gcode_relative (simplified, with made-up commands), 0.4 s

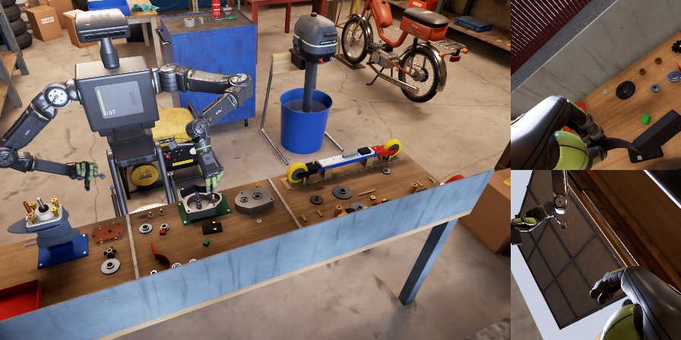R 239 -186 123, 100 3 0, -1 50 87, 57, tips 15 11 125, 24 83 126, 7 83 126, -10 40 66, -21 39 60. L 521 241 195, 3 3 -100, -99 -11 -3, 0, tips 14 -42 124, 23 -53 126, 6 -54 125, -10 -43 56, -22 -41 51. Base. Camera 1492 34 1089, -72 29 -64, 36 93 1

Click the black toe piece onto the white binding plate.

T1 G91 G1 X-0.2 Y0.3 Z0.1 A0.0 B0.0 C0.0 S56.4
T2 G91 G1 X-2.1 Y18.2 Z23.9 A-1.5 B1.0 C-18.9 S0.0
